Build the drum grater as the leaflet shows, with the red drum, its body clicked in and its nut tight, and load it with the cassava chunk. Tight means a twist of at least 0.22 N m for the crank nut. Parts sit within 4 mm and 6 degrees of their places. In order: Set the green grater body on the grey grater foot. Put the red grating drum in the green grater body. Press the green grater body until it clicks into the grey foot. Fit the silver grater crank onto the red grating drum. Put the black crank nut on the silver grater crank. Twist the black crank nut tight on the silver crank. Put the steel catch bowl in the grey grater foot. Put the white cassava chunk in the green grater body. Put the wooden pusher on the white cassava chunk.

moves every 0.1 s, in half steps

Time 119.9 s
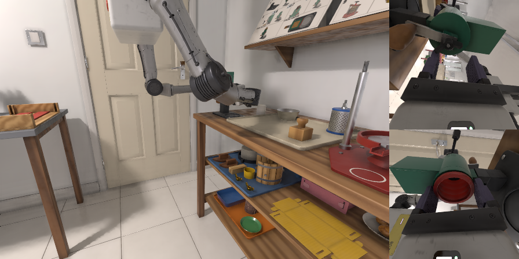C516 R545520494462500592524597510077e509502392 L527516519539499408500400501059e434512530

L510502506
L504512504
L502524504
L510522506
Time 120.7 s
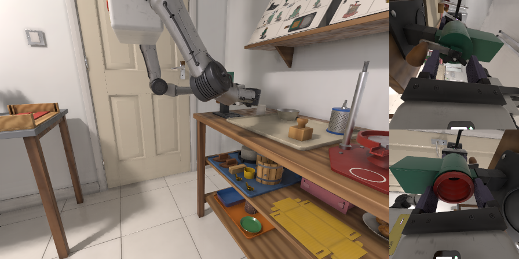C516 R545520494461500592524597510077e510502392 L533520521539499408500400501059e441511532

hold
hold
L499500503500500500460
L499500503500500500460
L499500503500500500460
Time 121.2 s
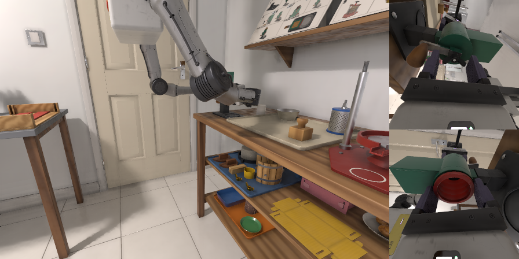C516 R545520494461500592524597510077e510502392 L534520521539500408500400500057e441511532

L501500502500500500460
L501500502500500500460
L501500502501500502490
L499500503501500502490
L499500503502500499490
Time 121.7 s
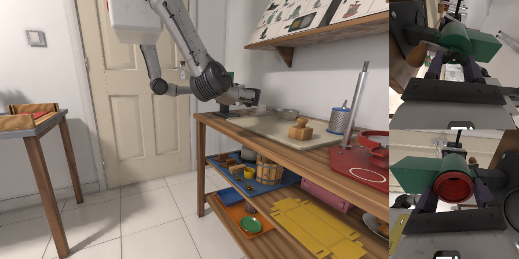C516 R545520494461500592523597510077e510502392 L534520521538499408500400501046e441511532

hold
hold
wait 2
L501502502509500482500
L501502502515498463500
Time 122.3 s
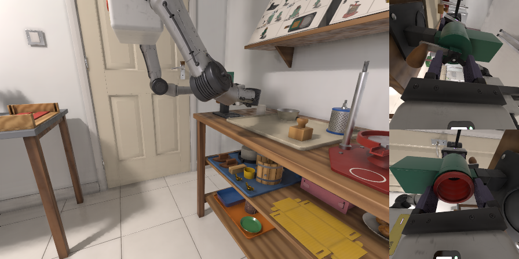C516 R545520494461500592524597510077e510502392 L534520521538499408494400498046e441511532

L501500502519498457500
L499500503521500456500
L499500503520500454500
L499500503521500456500
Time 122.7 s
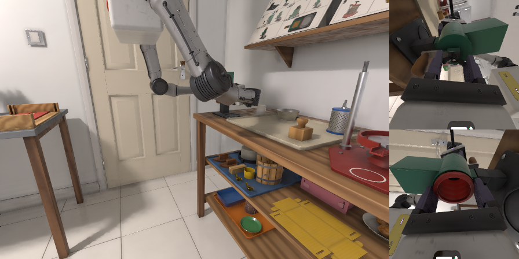C516 R545520494461500592524597510077e509502392 L534520521538499408462409485046e442511531

L501500502521498456500
L501500502521498456500
L501500502521498456500
L501500502519498457500
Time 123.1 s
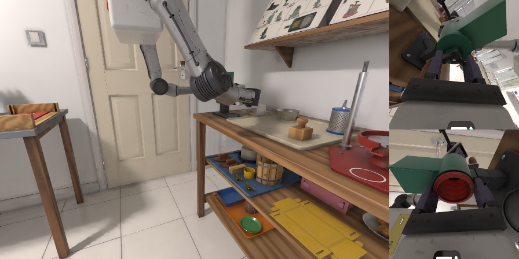C516 R545520494461500592524597510077e510502392 L534520521538499408435429474046e442511531

L501500502515498468500
R499500503500500500500 L499500503497500508500
hold
hold
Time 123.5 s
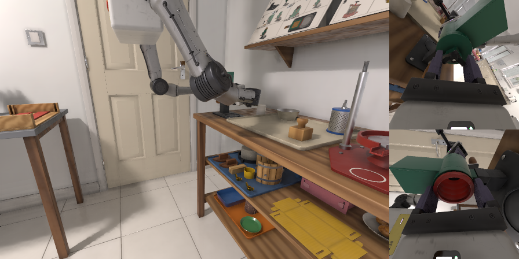C516 R545520494461500592524597510077e510502392 L534520521538499408431433472046e442511531

hold
hold
L498500501508500480500
L498500501515500463500
L499500503512500471500
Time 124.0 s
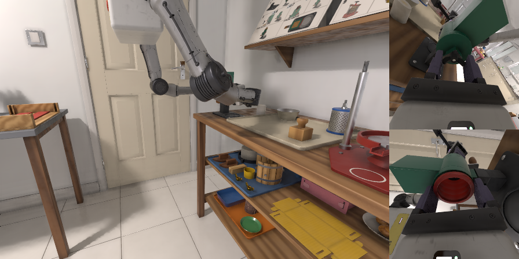C516 R545520494461500592525596510077e510502392 L534520521538499408426440470046e442511530

hold
L499500503502500495500
hold
hold
R498500501499500503517 L499500503501500497517
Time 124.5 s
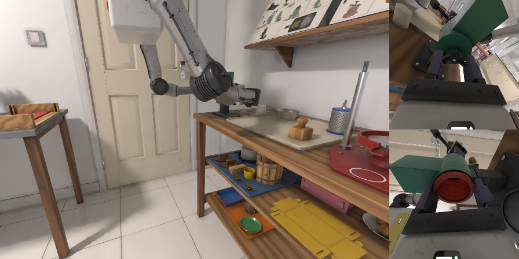C516 R545520494461500592525596511077e509502392 L534520521538499408421448468046e442511530

hold
hold
hold
hold
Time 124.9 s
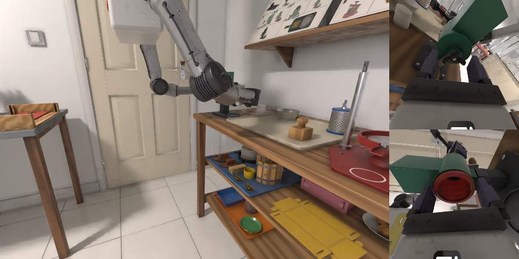C516 R544520494461500592525596510089e509502392 L533520521538499408421449468063e442511530

hold
R504500498 L498500501
R509500482 L494500514
R516500465498498496460 L486500534
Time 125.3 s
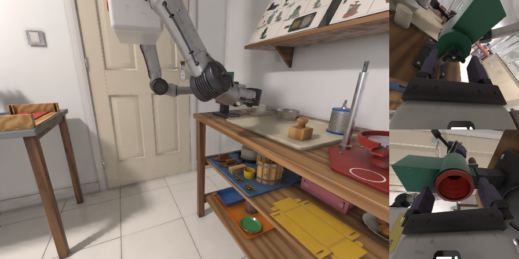C516 R546520492461500592525596510094e510502391 L532520524538499408420449468063e442511531

R522504451490490480460 L477500556
R533506445483482462460 L472500570
R546508450478476448460 L479500557
R556510456475472441460 L488500538
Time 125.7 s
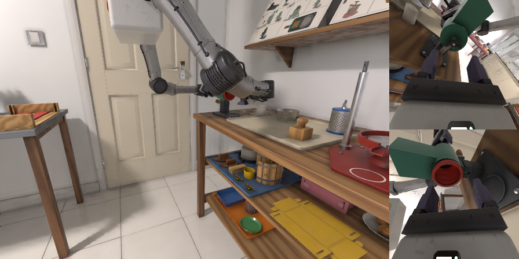C516 R554522481452525584552585504069e518496385 L527520536538499408420449468063e440510538

R564512459473472437460 L493500517
R570514461471472438464
R569512463471470438500
R572510464473470437500e554446500
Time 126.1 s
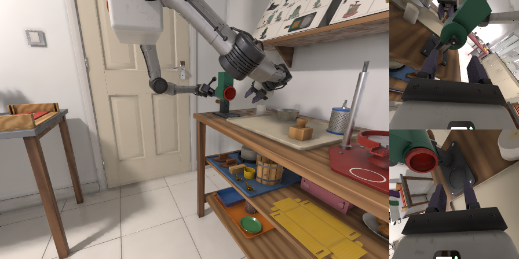C516 R569524473457563565585553505033e531484385 L527520537538499408420449468063e439510539

R572510464473472437500
R571510462471472438500
R570508461471470438500
R570508461474470439500
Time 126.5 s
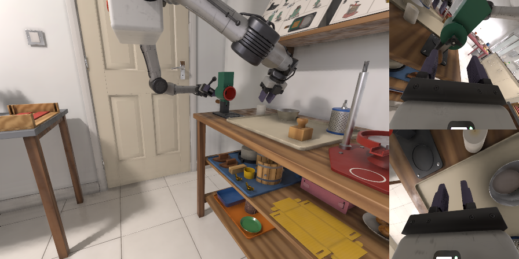C516 R582526465478587545597516517028e539475384 L527520537538499408420449468063e439510539

R569506459474470439500
R567504460474470439500
R564502463477472440500
R557502467480476447500
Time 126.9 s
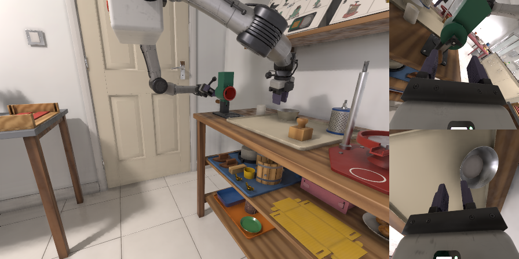C516 R599527456516595525587474541028e542469381 L527520537538499408420449468063e439510539

R542500477485482461500
R529500486490488476500
R514500493494494487500
R506500495497498495500
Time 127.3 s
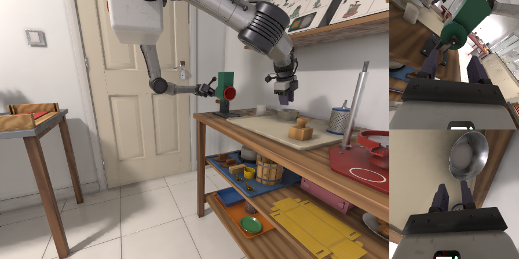C516 R604527453530593520578464550028e543468379 L527520537538499408420449468063e439510539

hold
hold
hold
R498510510
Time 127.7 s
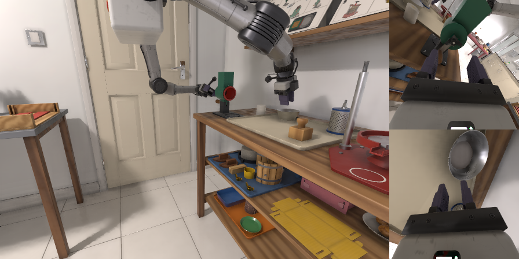C516 R604527453531593520578463550028e543468379 L527520537538499408420449468063e439510539

R496522518
R496540527
R500552531499500498500
R505554527
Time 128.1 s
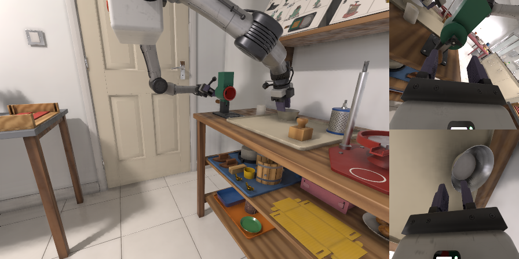C516 R604535458531593520578463550028e542472386 L527520537538499408420449468063e439510539

R510546520
R509534509
R506522504
R504512503
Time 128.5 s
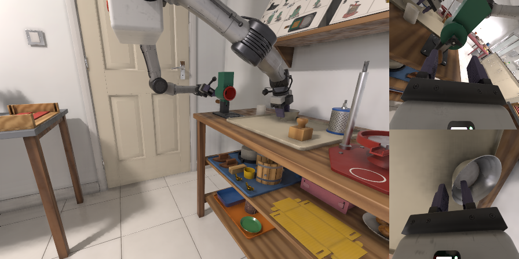C516 R606544461531593520578463550028e541474393 L527520537538499408420449468063e439510539

hold
hold
R499498498500500500472
hold
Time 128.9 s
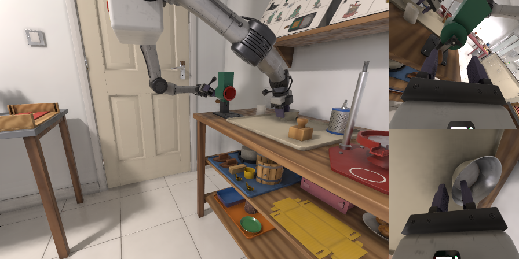C516 R606544461531593520578463550028e541475393 L527520537538499408420449468063e439510539

hold
hold
hold
hold
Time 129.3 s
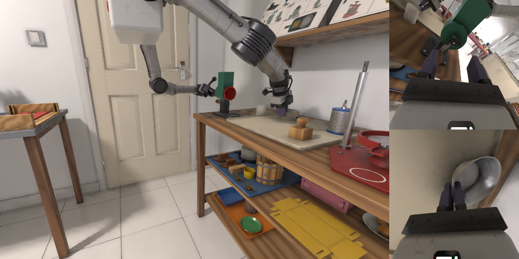C516 R606543461531593520578463550007e541475393 L527520537538499408420449468063e439510539

R500498500
R500482500
R502464499
R502458499
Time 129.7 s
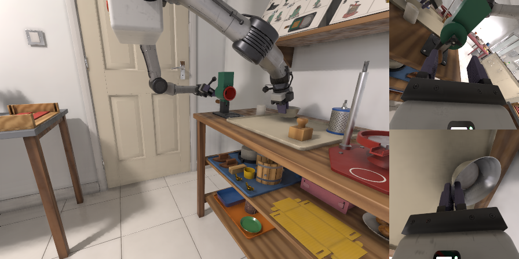C516 R606539461531593520578463550007e542473391 L527520537538499408420449468063e439510539

R501466502e510482488
R501480502
hold
hold
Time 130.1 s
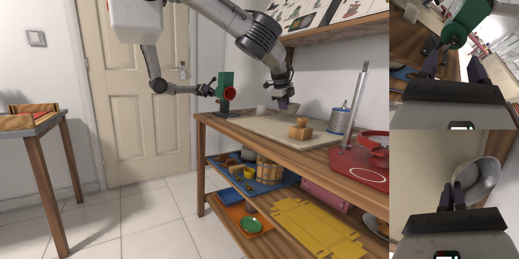C516 R606535461531593520578463550007e543471390 L527520537538499408420449468063e439510539

R482498500500496500500
R462496499500488500500
R430494495500476500500
R404490492500464500500
